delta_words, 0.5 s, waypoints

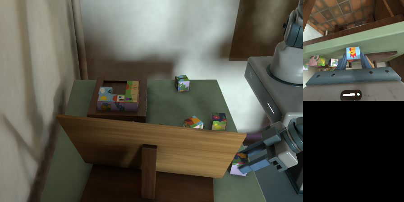R 247 581 558, -70 70 12, -17 0 -99, 39. Camera 612, 2 58 81, 100 -3 0

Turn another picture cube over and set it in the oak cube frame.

R left 11 up 45 away 19 tipnear 1 cw 1 tipright 6 close 10
